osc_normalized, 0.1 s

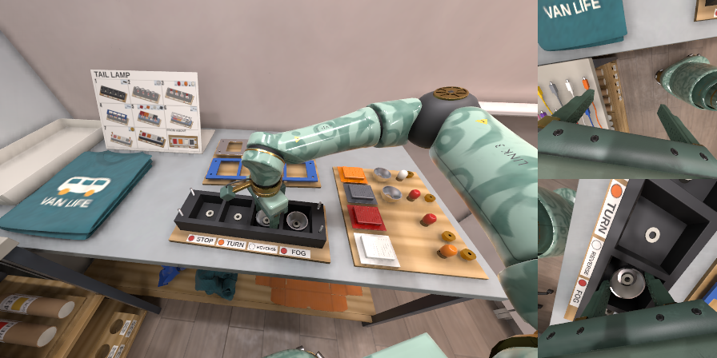R 462 -79 825, 0 0 -100, 95 31 0, 60. L 425 445 993, 0 0 -100, -66 -75 0, 110. Base. Head -14 46. Camera 204 -20 1243, 68 -17 -72, -25 -97 0

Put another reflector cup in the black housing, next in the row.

[-0.001, 0.001, 0.051, 0.000, 0.000, 0.000, -0.27, 0.000, 0.000, 0.000, 0.000, 0.000, 0.000, -1.00, 0.000, 0.000, 0.000, 0.000, 0.000]
